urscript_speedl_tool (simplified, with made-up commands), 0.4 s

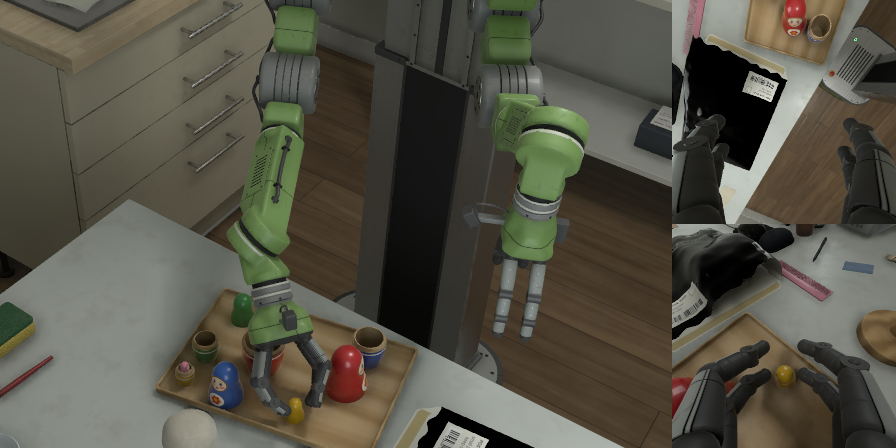R 1 1199 998, 27 69 -67, -93 1 -36, 30, tips 18 -23 147, 18 23 147, -18 23 147, -18 -23 147. L 291 988 1028, -5 100 -3, 12 4 99, 126, tips 18 74 147, 18 -74 147, -18 -74 147, -18 74 147. Base. Camera 1247, 3 65 76, 100 -5 0

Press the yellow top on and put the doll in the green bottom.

right: speedl(in_tool([-0.004, 0.000, 0.004, 0.00, 0.00, 0.00]), a=5)
right: rq_move(230)
right: set_thumb([0.000, 0.012, -0.002])
right: set_index([0.000, -0.015, -0.002])
right: set_middle([0.000, -0.014, -0.002])
right: set_ring([0.000, 0.013, -0.002])
left: speedl(in_tool([0.000, 0.000, 0.000, 0.00, 0.00, 0.00]), a=5)
left: rq_move(0)
left: set_thumb([0.000, 0.000, 0.000])
left: set_index([0.000, 0.000, 0.000])
left: set_middle([0.000, 0.000, 0.000])
left: set_ring([0.000, 0.000, 0.000])
set_base([0.000, 0.000, 0.000])
